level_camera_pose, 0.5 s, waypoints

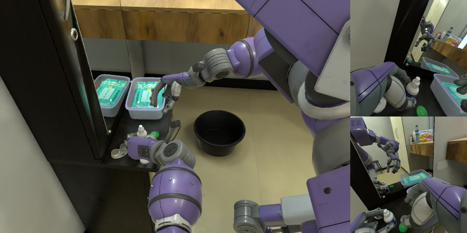R -59 548 643, -48 75 -46, -69 0 73, 33, tips 15 23 124, 24 71 125, 7 71 126, -10 40 66. L -117 628 581, -5 57 82, 100 1 6, 26, tips 15 -26 124, 24 -67 125, 7 -67 125, -10 -43 56. Camera 661, -1 68 73, 100 2 0
R485637411452575454431500573033t500500500i500500500m500500500r500500500 L471657395495557582600501506026t500500500i500500500m500500500r500500500

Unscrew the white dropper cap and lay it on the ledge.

R479641402446574460440500580031t500501500i500498500m500498500r500500501 L471657395495557582600501506009t505455478i497524491m499522490r500501500
